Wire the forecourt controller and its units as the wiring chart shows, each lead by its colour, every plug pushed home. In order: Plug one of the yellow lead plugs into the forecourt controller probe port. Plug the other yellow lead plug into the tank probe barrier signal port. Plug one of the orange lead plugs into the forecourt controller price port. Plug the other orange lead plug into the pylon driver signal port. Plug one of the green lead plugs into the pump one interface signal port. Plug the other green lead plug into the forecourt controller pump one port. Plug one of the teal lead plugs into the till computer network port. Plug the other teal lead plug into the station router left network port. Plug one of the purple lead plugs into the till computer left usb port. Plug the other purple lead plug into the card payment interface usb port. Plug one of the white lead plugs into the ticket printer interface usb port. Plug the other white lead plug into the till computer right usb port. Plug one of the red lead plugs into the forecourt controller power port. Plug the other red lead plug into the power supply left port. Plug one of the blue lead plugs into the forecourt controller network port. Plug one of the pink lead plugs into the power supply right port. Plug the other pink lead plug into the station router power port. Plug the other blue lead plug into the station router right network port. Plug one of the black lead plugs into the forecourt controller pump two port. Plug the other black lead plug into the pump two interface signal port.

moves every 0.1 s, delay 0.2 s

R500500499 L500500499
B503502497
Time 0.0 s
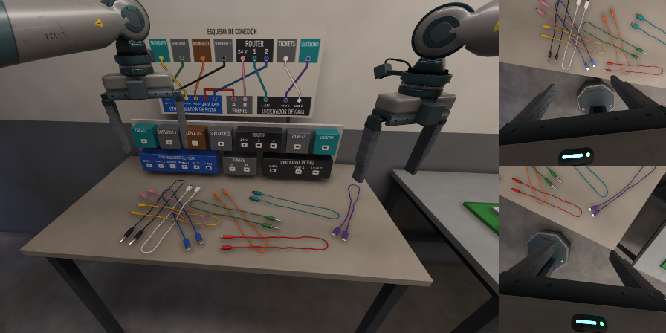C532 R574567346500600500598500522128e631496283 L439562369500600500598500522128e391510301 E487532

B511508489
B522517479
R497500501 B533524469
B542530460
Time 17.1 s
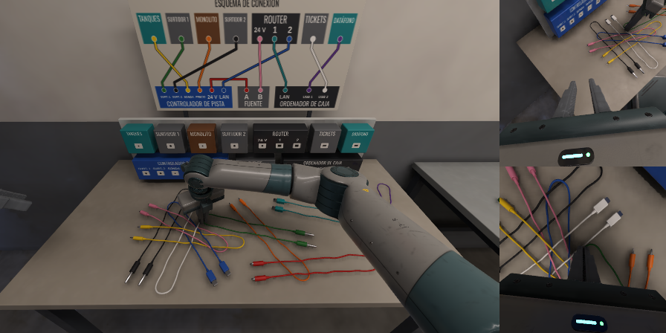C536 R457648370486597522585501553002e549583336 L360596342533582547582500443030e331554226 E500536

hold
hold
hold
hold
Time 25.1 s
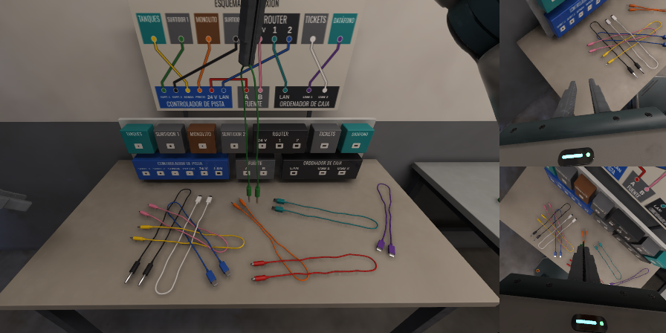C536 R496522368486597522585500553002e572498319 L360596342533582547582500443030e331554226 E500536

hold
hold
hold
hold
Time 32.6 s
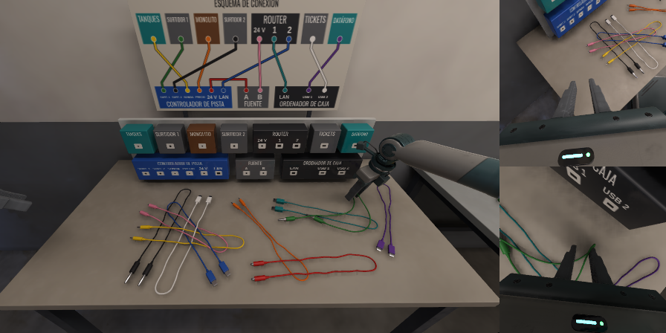C536 R597643395488597523589500547030e638567302 L359596341533582547582500443030e330554226 E500536

R503449494
R502457495
R502473496
hold
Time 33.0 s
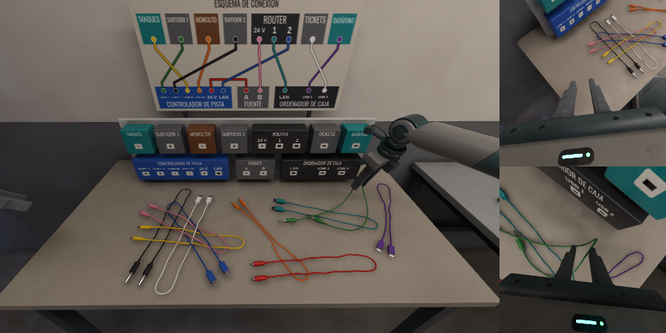C536 R598626393488597523589500546030e640559300 L359596342533582547582500443030e330554226 E500536

R501496498
hold
hold
hold
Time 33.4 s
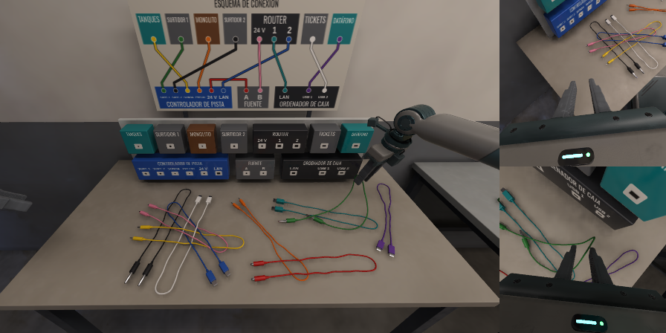C536 R598622393488597523589500547030e641557299 L359596342533582547582500443030e330554226 E500536

R504488500500500500506
R508475499
R510461495
R510455489
R507455481e509480487
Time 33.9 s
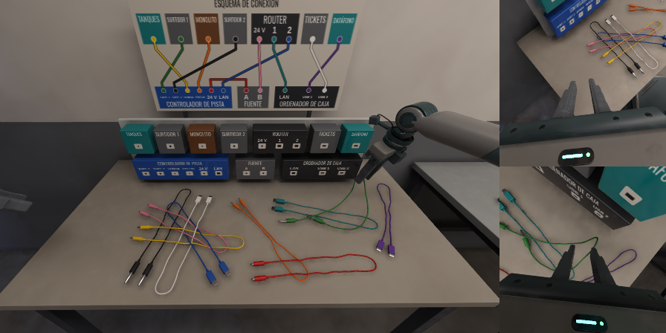C536 R600617393488597523589500547036e641555298 L359596342533582547582500443030e330554226 E500536

R503460476
R501473480
hold
hold
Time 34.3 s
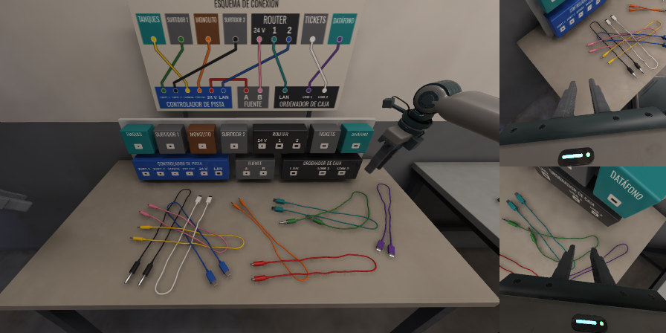C536 R602603387488597523589500546036e644549294 L359596342533582547582500443030e330554226 E500536

hold
hold
hold
R489501495500500500494 L511502501500500500520
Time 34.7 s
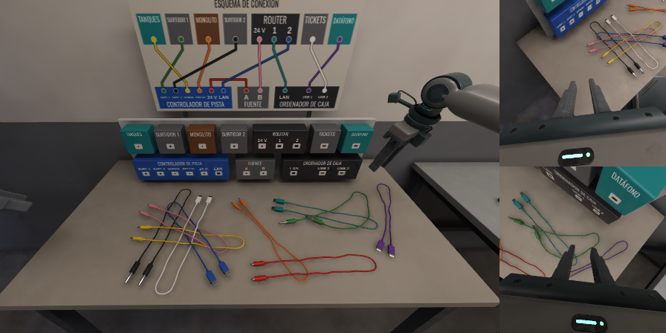C536 R602601385488597523589500546036e645549293 L359596342533582547582500443030e330554226 E500536

R476503492 L524505504500501500500
R457506486500499500500 L542509509500504500500
R444509483500497500500 L555512512500507500500
R433511479500496500500e487498516 L566514514500511500500
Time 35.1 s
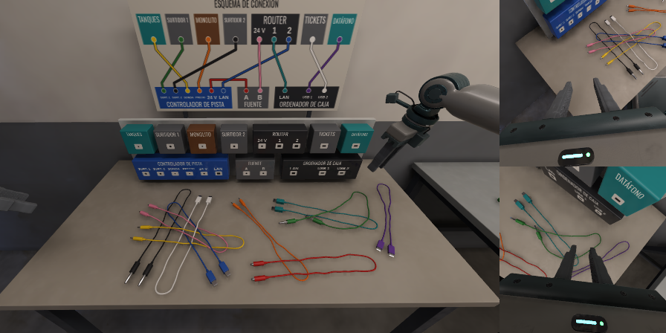C536 R599602384488597523589500546030e644549294 L362597342533582547582500443050e330554227 E500536

R427512478500495500500 L571515515500514501500
R424511476500494500500 L573516515499516501500
R423511476500493501500 L574516515499518501500
R423512476500493501500 L574517515499519501500e509513560
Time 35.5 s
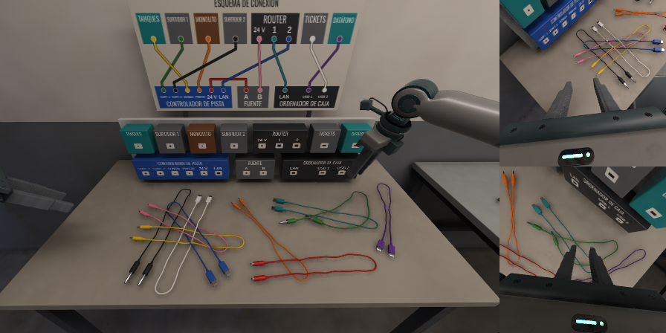C536 R578604379488597523587499550030e641548299 L382601347537582543575500434050e330556238 E500536

R424513476499492501500 L574518514499520500500e513512562
R424513476499492501500 L573518514500521501500e517515563
R424514476499492501500 L572520514500521501500e521517564
R424515476500492501500 L571521515500520501500e526519565
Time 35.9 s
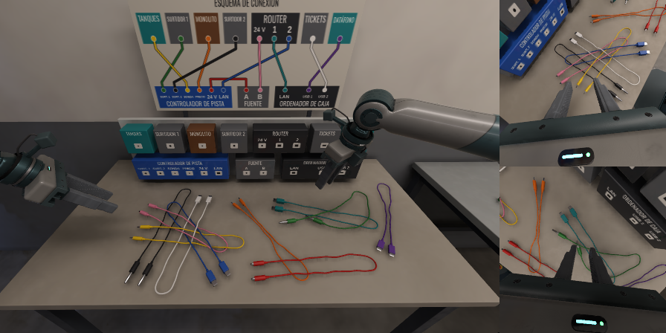C536 R549609370486597521582499557030e628549312 L410608352545583531557500418050e335562263 E500536

R424516476500492500500 L570524514499519501500e530520564
R425517476500492500500 L569528514499518501500e534521562
R425519476500493501500 L565533513500516501500e535521556
R427524477500493501500 L552537511501513501500
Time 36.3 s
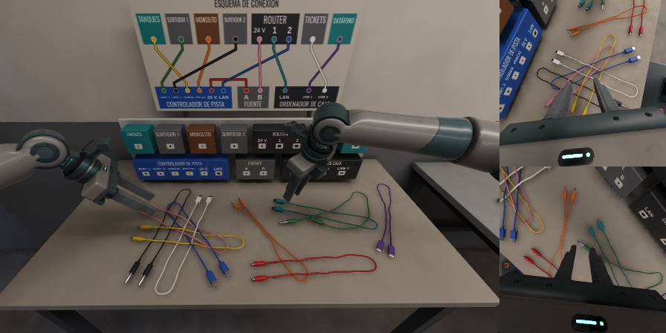C536 R527614364484597520577500564030e617550320 L431614357550584521539500408050e341567279 E500536

R431529478500494501500 L538540507501510500500
R443534481500495501500 L521535504500507500500
R457537486500496501500 L511528501500504500500
R475534491 L504516500
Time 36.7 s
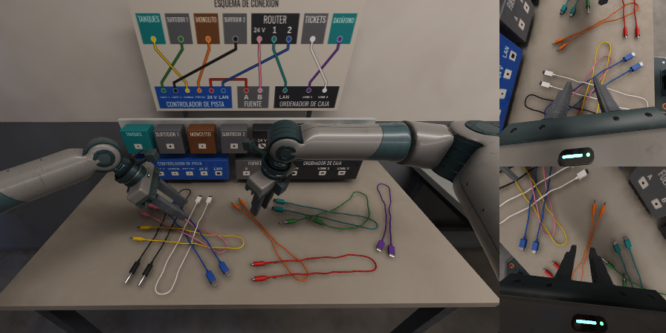C536 R499623356482597518571500570030e593555333 L451628361552585511522500402050e353576297 E500536

R488527495e489517503 L502508499501501500500
R496517497501499500500e497508501
hold
hold
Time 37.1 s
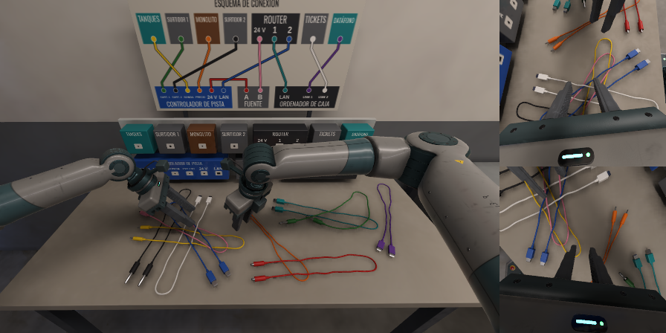C536 R491634353482597517570500572030e587562335 L452633361552585510519500402050e354578297 E500536

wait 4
L501499499
hold
hold
R500507499500500500485 L503506497498500500500
R499514499 L506513496496501499500
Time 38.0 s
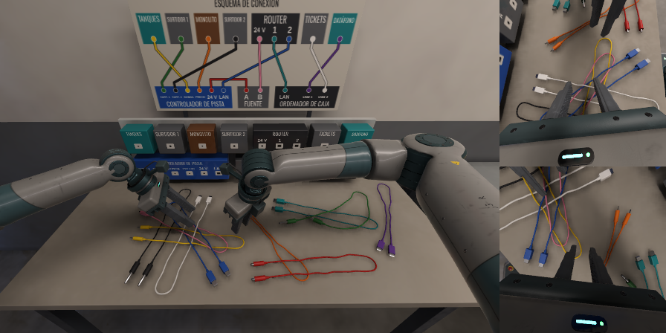C536 R490635353482597518569500572030e587562335 L452633361552585510519500402050e354578297 E500536

R499519499 L507518496494501499500
R499518499500500501500 L506518497495501499500
R499521499 L504518497
R500524499 L502519497
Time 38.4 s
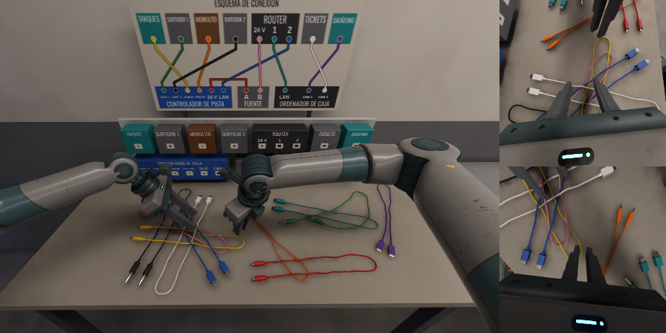C536 R490640353482597518569500572015e586565335 L454638360553585505518495402050e356581299 E500536

R501522499 L500518498
R501517499 L500514499
L500511500500500500500
R500504499 L501509499
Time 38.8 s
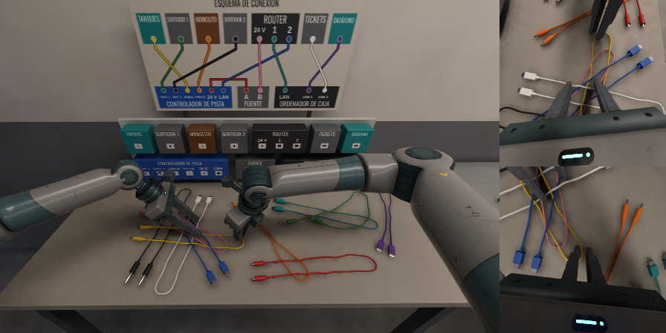C536 R490647353481597518569500572015e586570334 L454644360553585504518494402050e357584298 E500536

L501507499
hold
hold
hold
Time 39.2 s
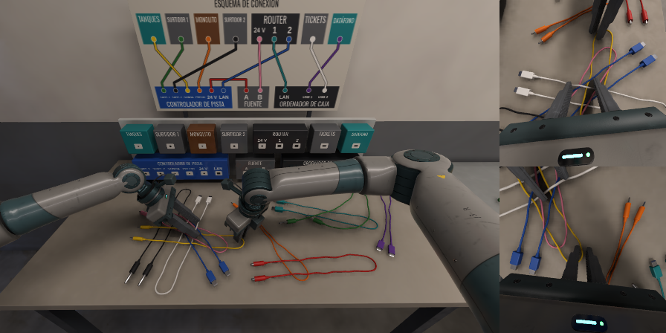C536 R490648353481597518569500572015e586571334 L454646360553584504518494402049e357585299 E500536

hold
L500502499
R500501499500500500485
hold
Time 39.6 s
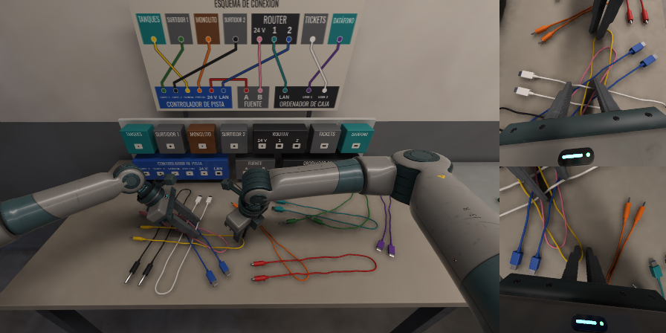C536 R490648353481597518569500572015e586571334 L454646360553584504518494402049e357585299 E500536

hold
hold
hold
hold
hold
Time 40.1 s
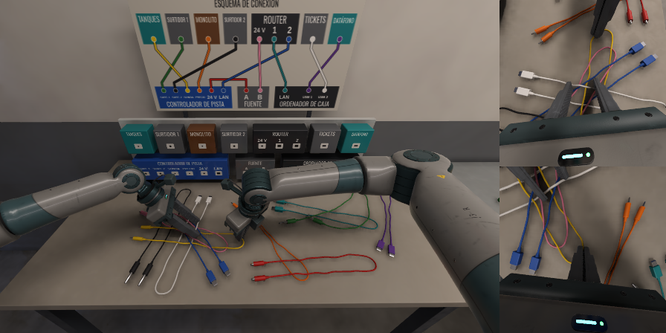C536 R490648353481597518569500572002e586571334 L454646360553584504518494402049e357585299 E500536

hold
hold
hold
hold
hold
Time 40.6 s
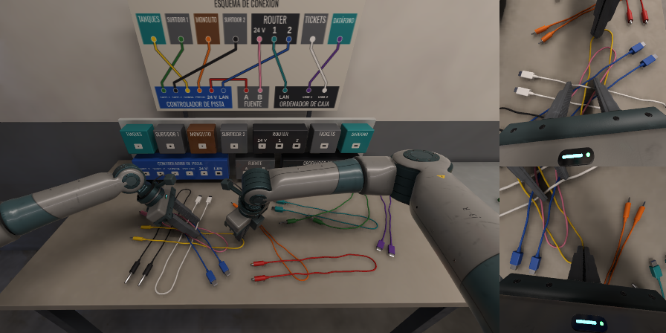C536 R490648353481597518569500572002e586571334 L454646360553584504518494402049e357585299 E500536

hold
R500492499 L500503499
R500481499 L500504499
R500464500e501475502
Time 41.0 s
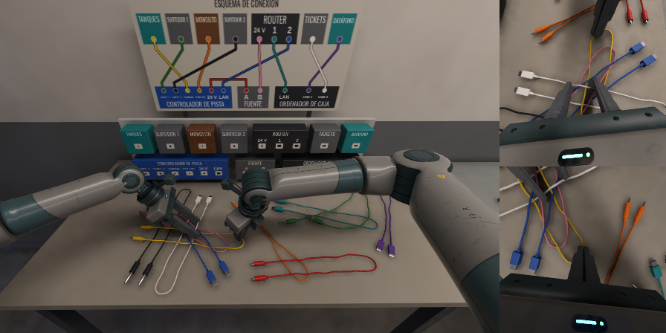C536 R490648353481597518569500572002e586571334 L454646360554584504518494402049e357585299 E500536

R501451500e501466502 L500504499
R500442500e502461502
R500437500e502459500
R500436499 Le501498502
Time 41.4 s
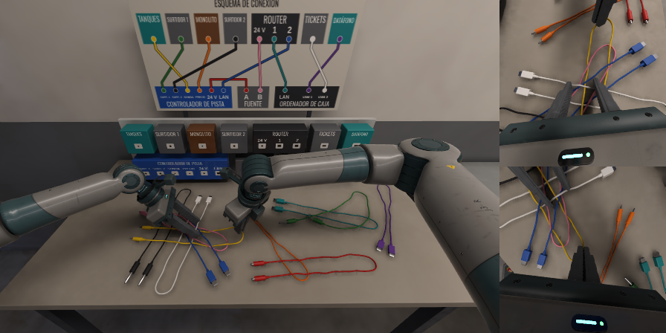C536 R490633353481597518569500572002e587561335 L454646360554584504518494402049e357585299 E500536

R501435499
R501434499
R501434500
R501434500
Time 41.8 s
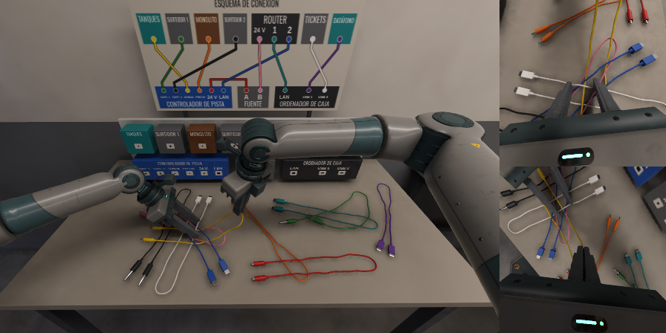C536 R490614353481597518569500572002e587551335 L455646360554584504518494402049e357584299 E500536

R501435500
R501434499
R501434499e495459491
R501434499
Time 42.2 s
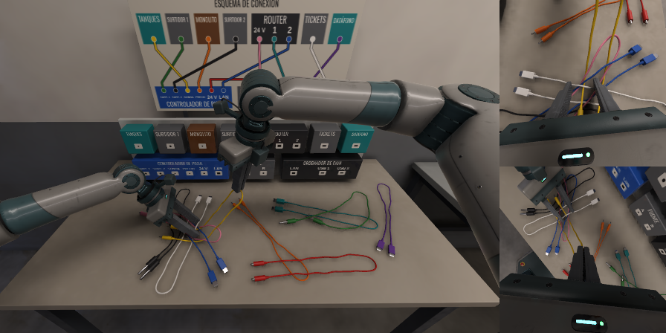C536 R490590353481597518569500572002e586535332 L454646360554584504518494402049e357584299 E500536

R501434500
R501434500
R501434500
R501435499
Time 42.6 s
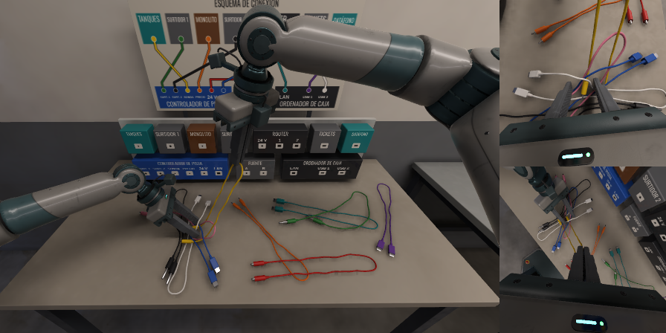C536 R490568353481597518569500572002e584522329 L455646360554584504518494402049e357584299 E500536

R501435499e488465487
R501436499e486464486
R501437499e485465485
R501443499e485470487
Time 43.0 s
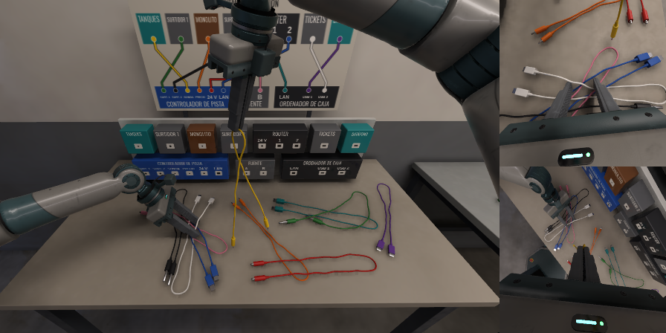C536 R490548353481597517569500572002e582514326 L454646360554584504518494402049e357584299 E500536

R500451499e486475488
R501462500
R501474499
R501485500
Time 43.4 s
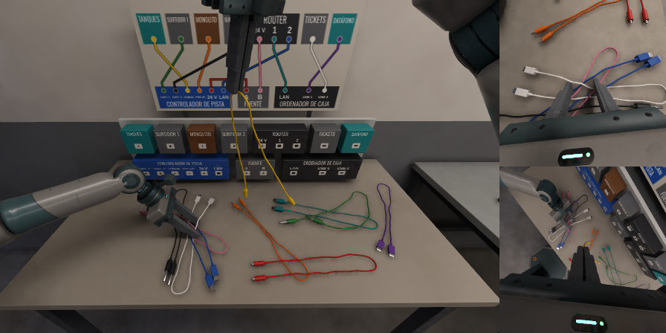C536 R490528353481597517569500572002e576501321 L454646360554584504518494402049e357584299 E500536

hold
hold
R500500499
hold
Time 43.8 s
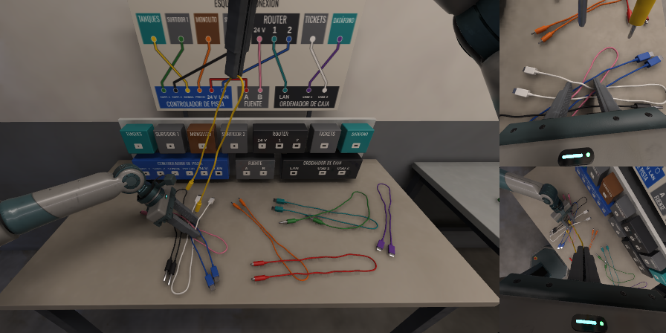C536 R491524353481597518569500572002e575499320 L454646360554584504518494402049e357584299 E500536

hold
hold
hold
hold
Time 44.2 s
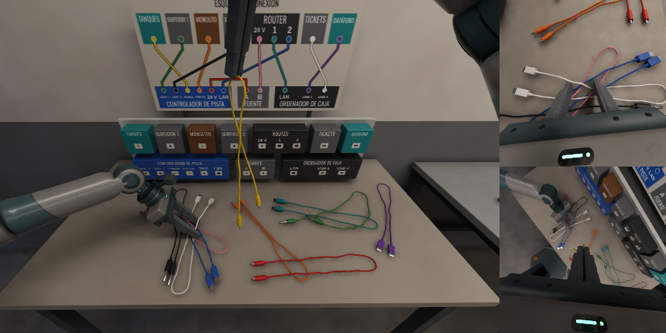C536 R490524353481597518569500572002e575499320 L454646360554584504518494402049e357584299 E500536

hold
hold
hold
hold
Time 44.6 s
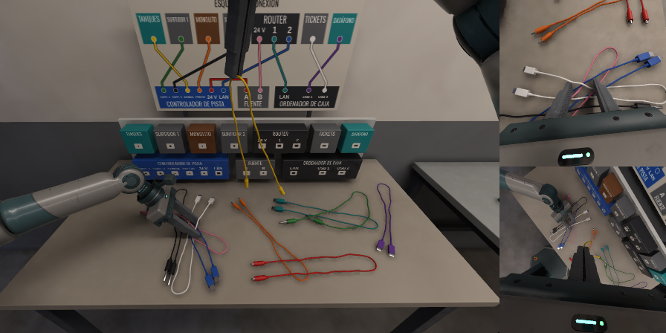C536 R490524353481597518569500572002e575499320 L454646360554584504518494402049e357584299 E500536

hold
hold
hold
hold
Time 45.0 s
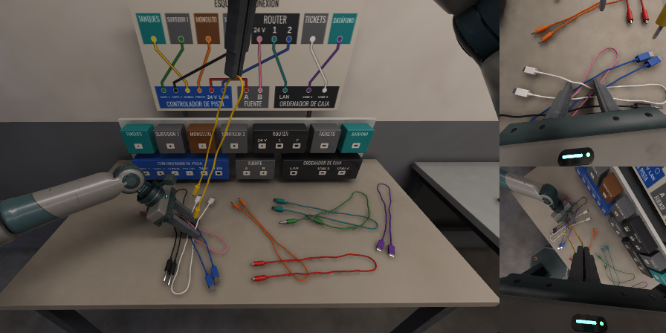C536 R490524353481597518569500572002e575499320 L454646360554584504518494402049e357584299 E500536

hold
hold
hold
hold
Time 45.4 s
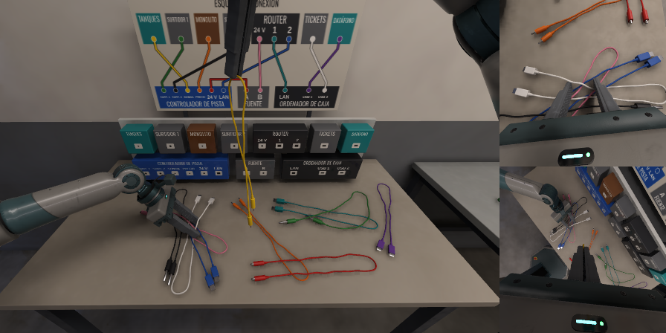C536 R490524353481597518569500572002e575499320 L454646360554584504518494402049e357584299 E500536

hold
hold
hold
hold
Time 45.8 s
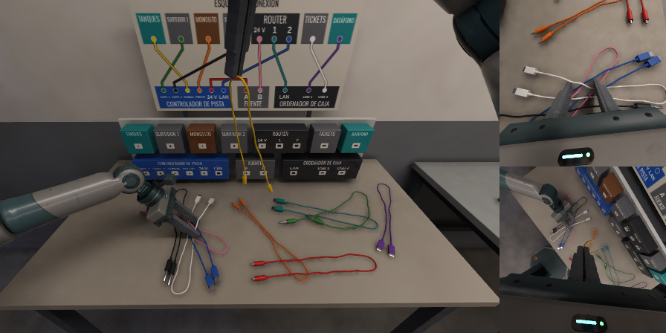C536 R490524353481597518569500572002e575499320 L454646360554584504518494402049e357584299 E500536

hold
hold
hold
hold
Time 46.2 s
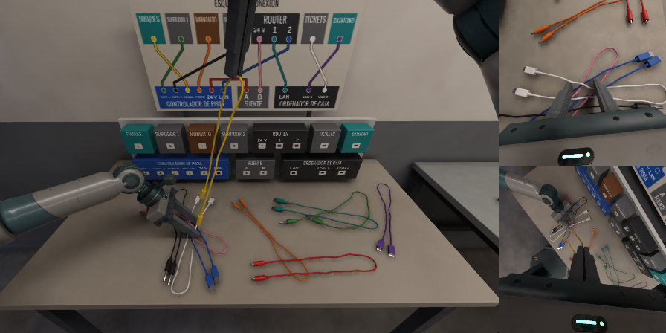C536 R490524353481597518569500572002e575499320 L454646360554584504518494402049e357584299 E500536

hold
hold
hold
hold
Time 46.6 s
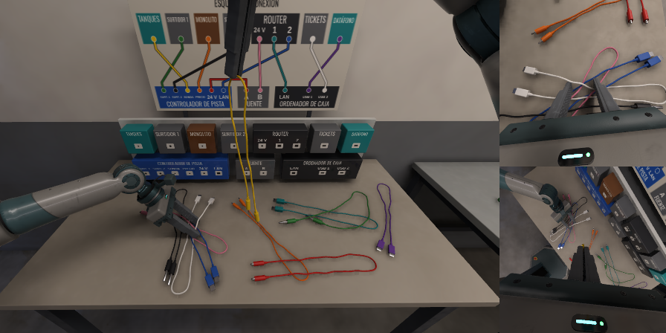C536 R490524353481597518569500572002e575499320 L454646360554584504518494402049e357584299 E500536

hold
hold
hold
hold
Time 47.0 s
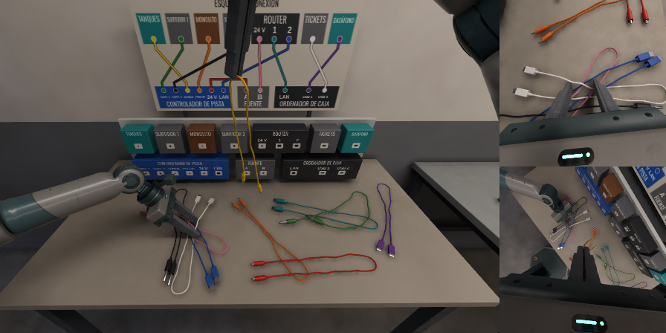C536 R490524353481597518569500572002e575499320 L454646360554584504518494402049e357584299 E500536

hold
hold
hold
hold
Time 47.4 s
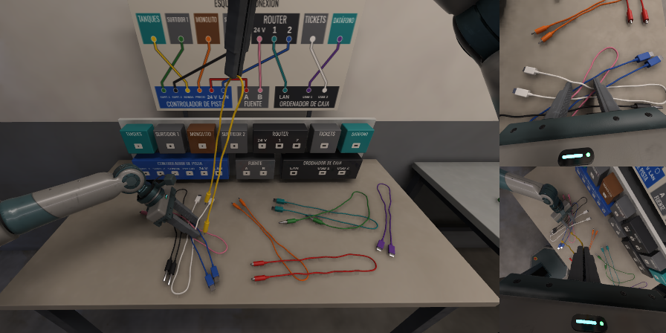C536 R490524353481597518569500572002e575499320 L454646360554584504518494402049e357584299 E500536

hold
hold
hold
hold
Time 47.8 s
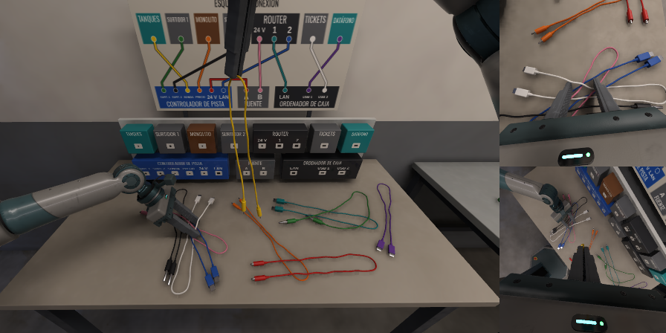C536 R490524353481597518569500572002e575499320 L454646360554584504518494402049e357584299 E500536

hold
hold
hold
hold
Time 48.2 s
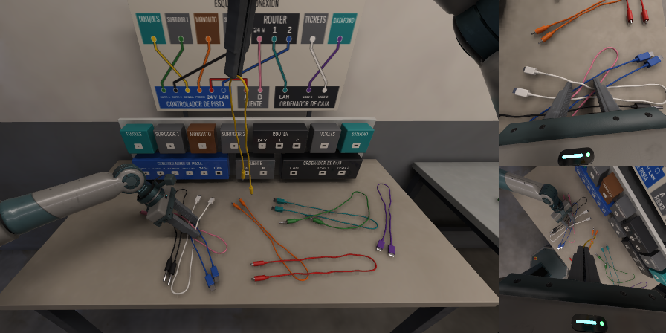C536 R490524353481597518569500572002e575499320 L454646360554584504518494402049e357584299 E500536

hold
hold
hold
hold
